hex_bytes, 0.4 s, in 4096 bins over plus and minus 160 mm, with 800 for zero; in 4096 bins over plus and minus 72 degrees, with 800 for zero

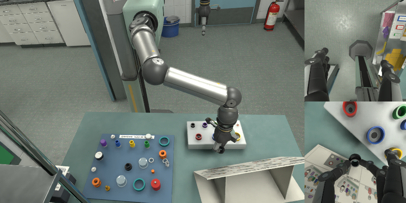R 215 843 505, 1 100 1, 74 -1 67, 20, tips 0 -20 145, 23 79 145, 0 17 146, -23 79 145. L 259 651 1285, 0 100 0, -16 0 -99, 126, tips 0 76 145, 23 -74 147, 0 -74 147, -23 -74 147. Base. Camera 945, -9 71 70, 99 12 0

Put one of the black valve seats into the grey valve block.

8058007FC800800800F678008008008008008008008008008008008007FB7FC7FF8008008000008008008008008008008008008008008008007F97D8818
